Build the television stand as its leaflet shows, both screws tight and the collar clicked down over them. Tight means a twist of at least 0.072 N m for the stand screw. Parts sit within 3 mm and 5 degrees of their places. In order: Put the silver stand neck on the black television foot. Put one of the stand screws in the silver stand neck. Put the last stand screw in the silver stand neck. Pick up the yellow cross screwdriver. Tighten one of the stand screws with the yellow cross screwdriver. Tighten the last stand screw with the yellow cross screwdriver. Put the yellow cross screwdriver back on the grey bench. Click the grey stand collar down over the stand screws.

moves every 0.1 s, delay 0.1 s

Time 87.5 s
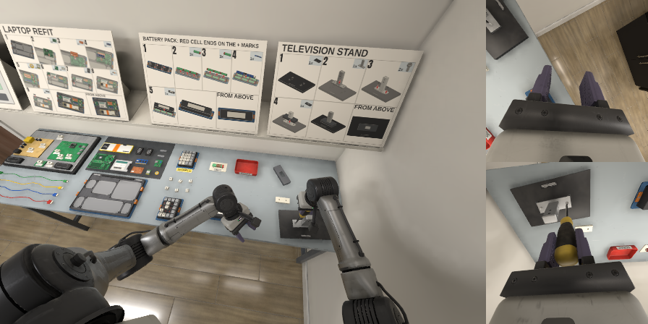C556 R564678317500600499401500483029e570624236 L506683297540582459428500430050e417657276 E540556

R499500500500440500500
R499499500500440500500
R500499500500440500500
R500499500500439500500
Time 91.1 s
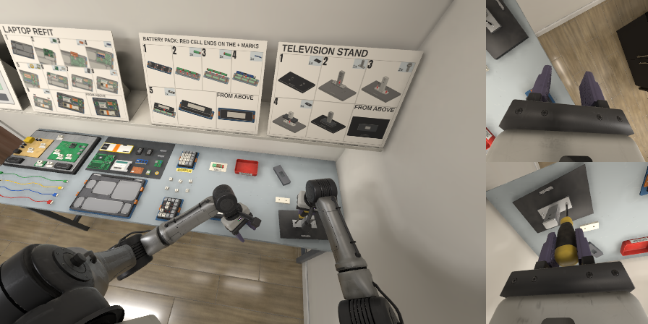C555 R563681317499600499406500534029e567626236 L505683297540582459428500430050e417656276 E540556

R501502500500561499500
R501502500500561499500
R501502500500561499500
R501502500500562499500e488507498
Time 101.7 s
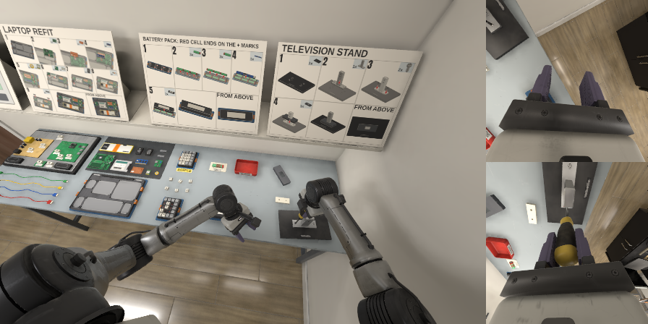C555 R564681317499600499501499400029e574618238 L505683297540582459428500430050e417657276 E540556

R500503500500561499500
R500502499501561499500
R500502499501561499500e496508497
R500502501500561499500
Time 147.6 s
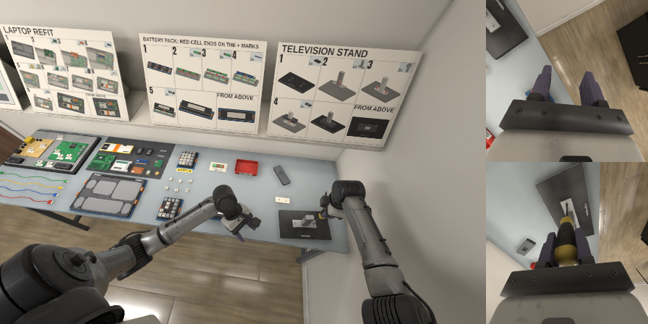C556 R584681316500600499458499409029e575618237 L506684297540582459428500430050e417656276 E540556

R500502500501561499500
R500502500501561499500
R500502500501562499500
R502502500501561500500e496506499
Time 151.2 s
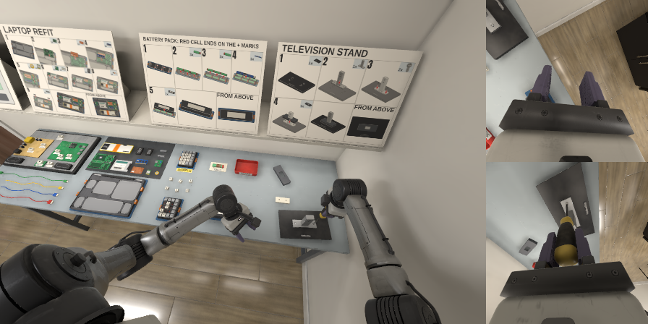C556 R585679316500600500497500400029e578615236 L505683297540582459428500430050e417656276 E540556

R499500500500440500500
R500499501500440500500
R500499500500444500500
R500500500500464500500
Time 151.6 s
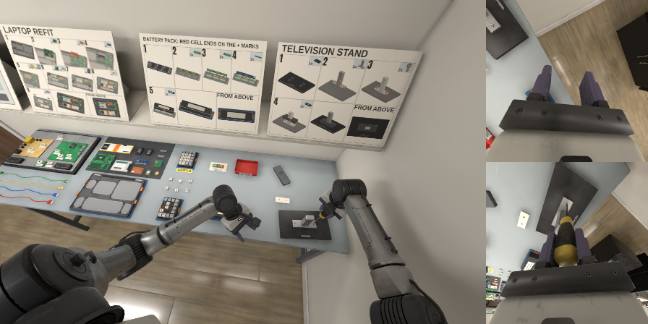C555 R585679316501600500574499432029e579613237 L506683297540582459428500430050e417656276 E540556

R500500500500485500500
hold
hold
R500502500
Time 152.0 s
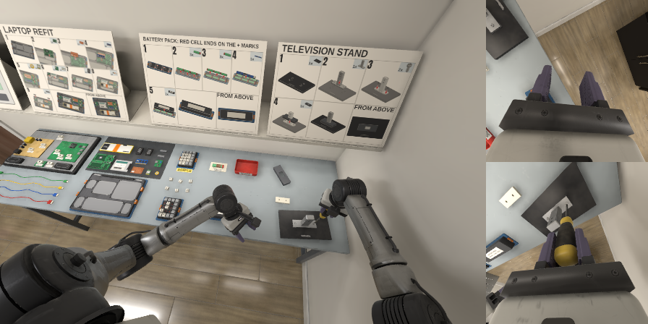C555 R585679316501600500587499450029e580613237 L506683297540582459428500430050e417656276 E540556

R500505500
R500507500
R500507500500504500500
R500504500500523500500
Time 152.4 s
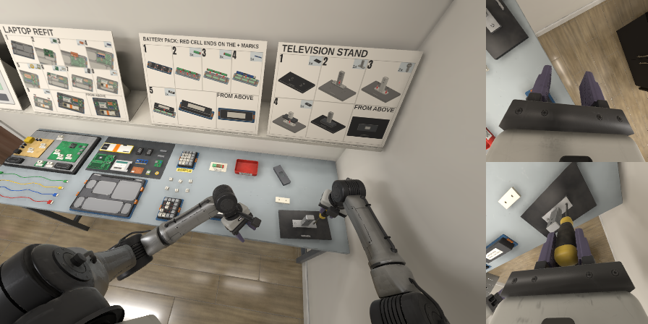C555 R585681316500600499587500450029e578614238 L505683297540582459428500430050e417656276 E540556

R501502500500545500500e499502499
R500502498501558499500
R500502499501561499500
R500502500500561499500
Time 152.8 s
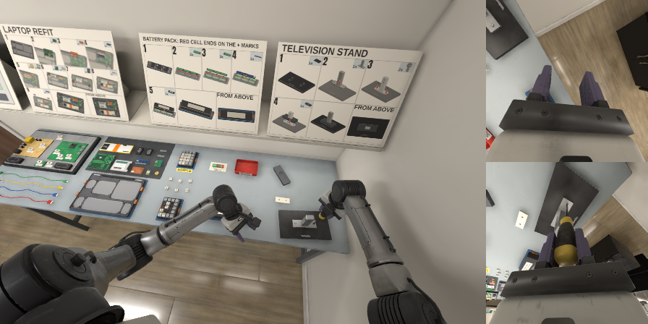C555 R584681316500600500541500409029e578615237 L506683297540582459428500430050e417657276 E540556

R501502500500561500500
R500502501500562499500
R499502499501561499500
R499502500501562499500e497504499
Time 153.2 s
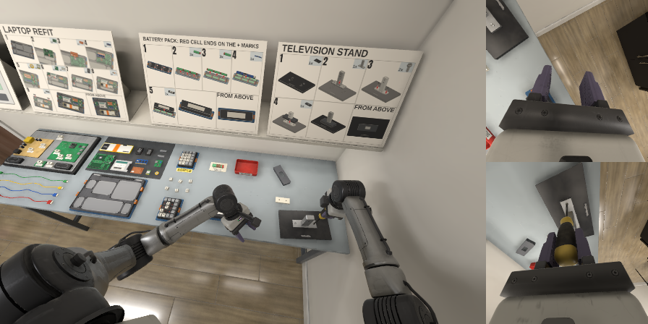C555 R585681316500600499468499405029e576617237 L506683297540582459428500430050e417656276 E540556

R501502500501561500500
R501502500501561500500
R500502500501561499500
R500502500501561499500
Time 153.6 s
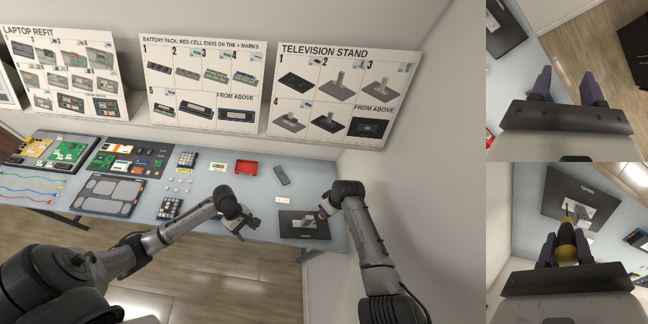C555 R584682316500600499404500473029e574620237 L506684297540582459428500430050e417657276 E540556

R501502500501561500500
R502502500501561500500
R501502502500561499500
R501502501500562499500
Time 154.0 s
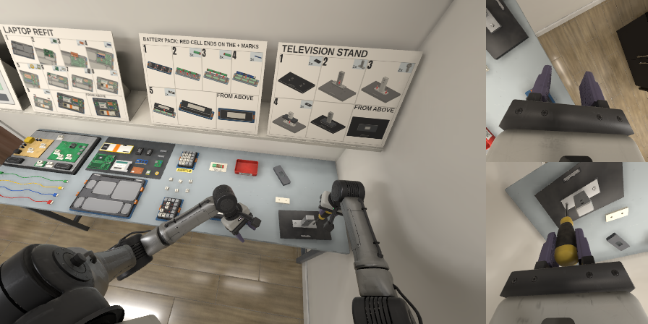C555 R584681316499600499416500554029e570622237 L505684297540582459428500430050e417656276 E540556

R501502500501561499500
R502502500501561499500e495506497
R501502499501561499500
R501502500500562499500
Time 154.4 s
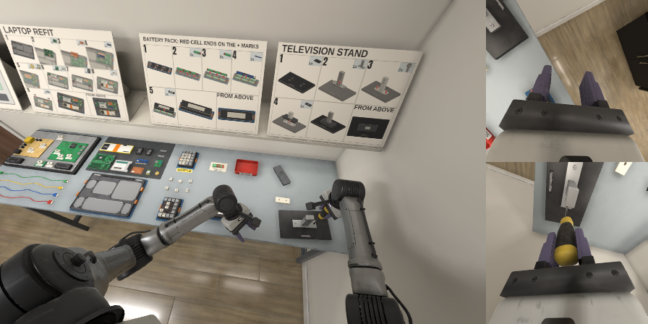C555 R585681316499600499487501599029e568624238 L506684297540582459428500430050e417657276 E540556

R501501499501557499500
R501499500500537499500
R501496500500515499500
R501494500500503499500
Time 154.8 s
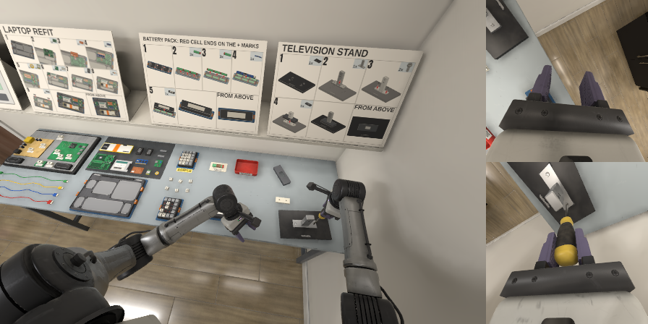C555 R585681316500600500549501587029e565625237 L505683297540582459428500430050e417656276 E540556

R500493500500497499500
R500496500500476500500
R499498501500454500500
R501499501500442501500e511492499
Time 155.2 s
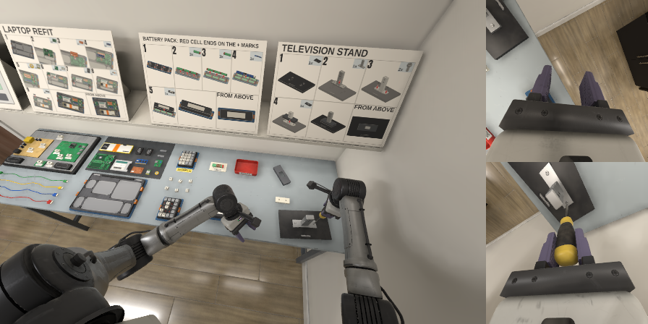C556 R585679316500600500529500596029e567625237 L505683297540582459428500430050e417656276 E540556

R501499499500441501500
R500499499500441500500
R499500500500439500500
R499500501499439500500
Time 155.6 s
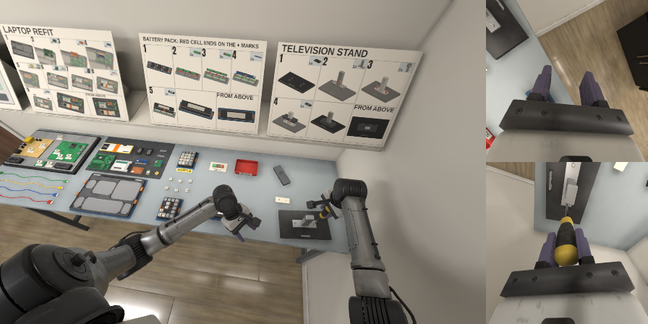C555 R584679316500600500448500586029e571623236 L506683297540582459428500430050e417656276 E540556

R500500501499440500500
R499499500500440500500
R501500499500439501500e510492499
R502500499500440501500
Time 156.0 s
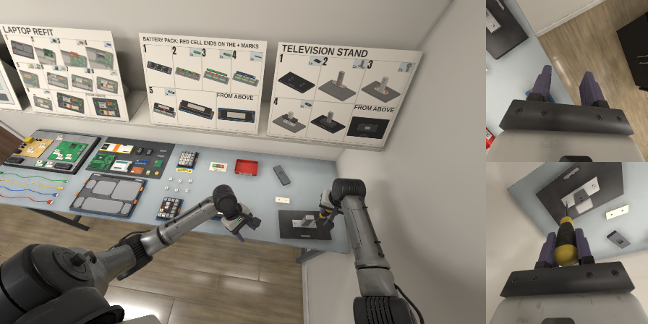C555 R584679316501600500404501527029e573621236 L506683297540582459428500430050e417656276 E540556

R501499500500440500500
R499500500500440500500
R499500499500440500500
R501500499500440500500
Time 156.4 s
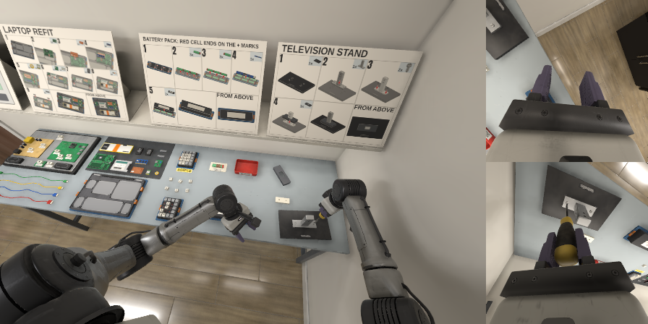C555 R584679316500600500423500437029e576618236 L505683297540582459428500430050e417656276 E540556

R501499500500439500500
R500499500500439500500
R500499500500440500500
R500500500500440500500
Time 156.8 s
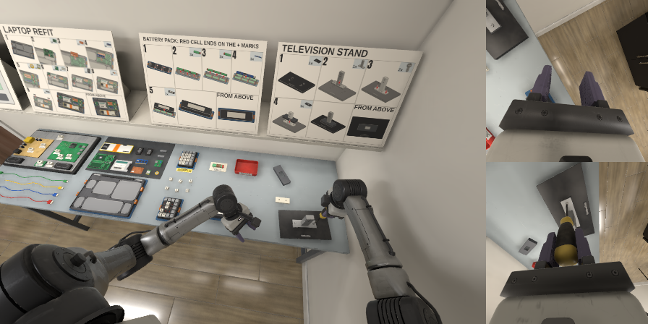C556 R585679316500600500497500400029e579616236 L505683297540582459428500430050e417656276 E540556

R500500500500439500500e505492503
R501500500500440500500
R501499500500443500500
R500500501499463500500
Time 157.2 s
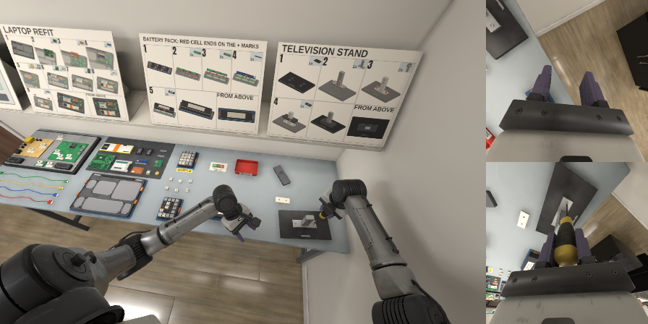C555 R585679316500600500573500432029e580613237 L506683297540582459428500430050e417656276 E540556

R500499500500485500500
hold
R501500499
hold
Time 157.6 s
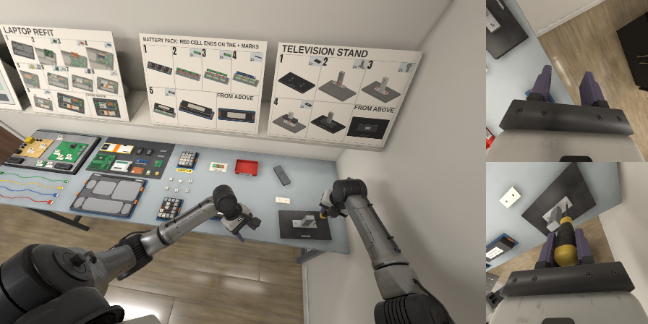C555 R585679316500600500587500450029e581613236 L506683297540582459428500430050e417656276 E540556

R499503501
R500506500
R500508500
R500507500500504500500
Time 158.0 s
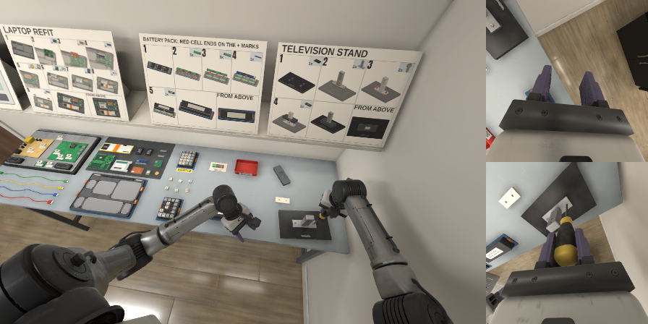C555 R585681316500600500587500450029e579613237 L505684297540582459428500430050e417656276 E540556

R501504500500523500500
R500503500500545499500
R500503500500558499500
R500503500500561499500
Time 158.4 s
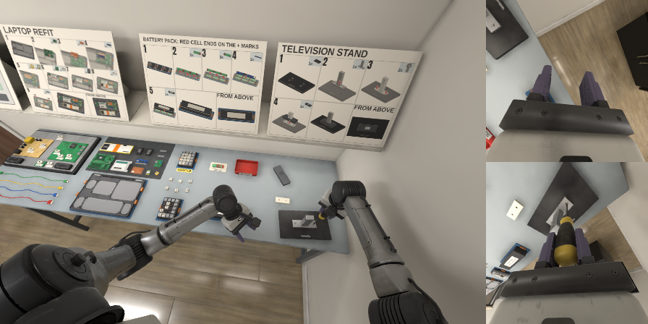C555 R585682316500600499559500420029e578615238 L506684297540582459428500430050e417657276 E540556

R500503499501561499500e499505499
R500503499501561499500
R500503499501561499500
R500503501500561499500
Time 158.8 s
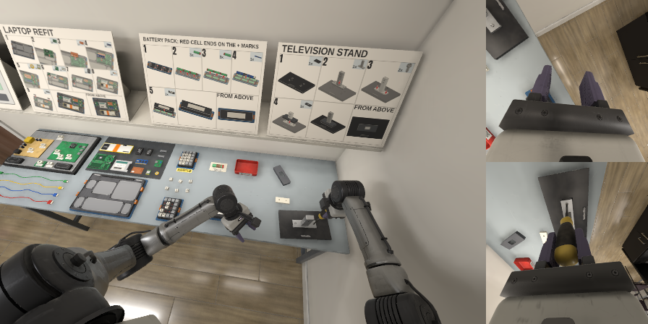C555 R585682316500600500478499402029e577617237 L506684297540582459428500430050e417657276 E540556

R500503501500561499500
R500503500501562499500
R500503500501562499500
R500503500501561499500
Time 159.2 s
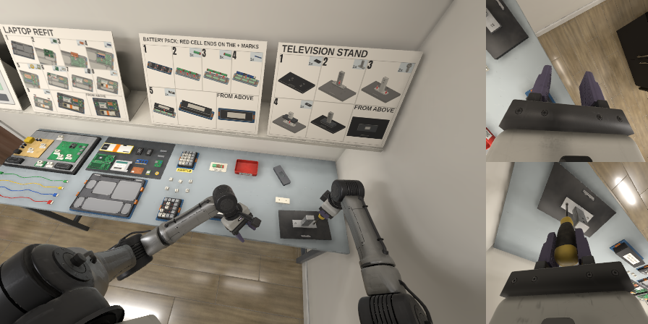C555 R584682316500600499412500453029e574619237 L506684297540582459428500430050e417656276 E540556

R500503500501561499500e497505498
R501503500501561499500
R501503500501561499500
R501503500501562499500
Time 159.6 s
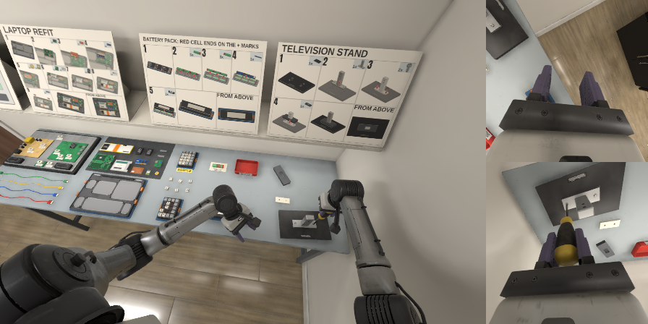C555 R584682316500600499406500535029e572620238 L506683297540582459428500430050e417657276 E540556

R501503500501561499500
R501503500501561499500
R501503500501561499500
R502503499501561499500
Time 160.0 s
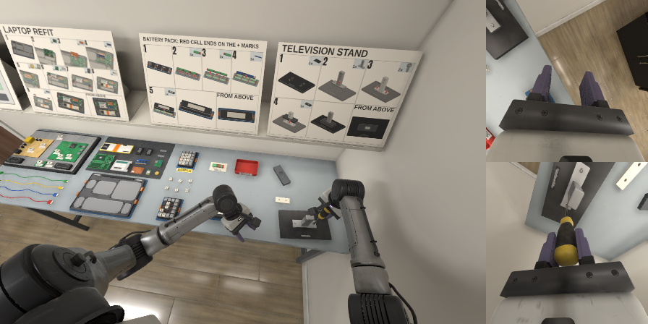C555 R584682316500600499466501594029e569623238 L506683297540582459428500430050e417656276 E540556

R502502499501561499500
R500502499501557498500e495506498
R500500499501538498500
R501497499501516499500
